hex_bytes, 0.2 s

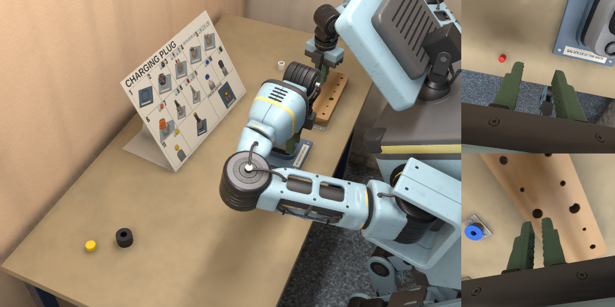R 287 1003 1326, 1 100 0, 74 -1 -67, 11. L 162 938 959, -1 100 0, 42 0 91, 35. Base. Camera 1091, 0 71 70, 100 0 0

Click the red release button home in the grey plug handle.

800800800800800800E5C6F268997E7E97FE7E5AD6800800800
